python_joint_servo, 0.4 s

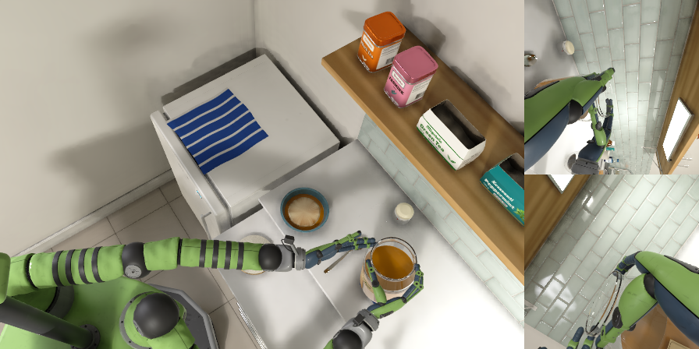R joints 130 99 120 107 77 -17 -101, 330 -851 367, 100 7 1, 7 -99 11, 117, tips 7 -18 144, 17 113 141, 5 113 142. L joints -67 100 29 20 -47 -11 130, 282 -755 420, -40 -86 33, -78 51 38, 32, tips 63 -122 85, 27 -162 112, 3 -176 116. Torso joints 524. Camera -97 -590 1668, 44 11 -89, 21 -98 -2
right.servo_j([2.273, 1.730, 2.099, 1.863, 1.347, -0.291, -1.771])
right.gripper.move(0.117)
right.move_thumb(0.007, -0.018, 0.144)
right.move_index(0.017, 0.113, 0.141)
right.move_middle(0.005, 0.113, 0.142)
left.servo_j([-1.178, 1.748, 0.499, 0.356, -0.817, -0.185, 2.274])
left.gripper.move(0.032)
left.move_thumb(0.063, -0.122, 0.085)
left.move_index(0.027, -0.162, 0.112)
left.move_middle(0.003, -0.176, 0.116)
torso.move(0.524)

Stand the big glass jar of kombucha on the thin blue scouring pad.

right.servo_j([2.271, 1.735, 2.094, 1.872, 1.436, -0.260, -1.887])
right.gripper.move(0.102)
right.move_thumb(0.014, 0.011, 0.149)
right.move_index(0.022, 0.080, 0.144)
right.move_middle(0.006, 0.093, 0.143)
left.servo_j([-1.189, 1.755, 0.507, 0.354, -0.797, -0.198, 2.244])
left.gripper.move(0.017)
left.move_middle(0.006, -0.141, 0.145)
